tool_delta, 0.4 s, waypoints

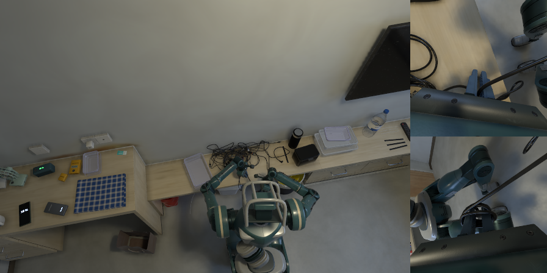R 249 1904 600, -43 70 -58, 3 65 76, 14. L 181 1981 794, 32 94 -15, -40 0 -91, 7. Base. Camera 1998, -6 86 50, 100 7 0

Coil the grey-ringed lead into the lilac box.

R627462463510562475486 L493499497501540499501 B500500500
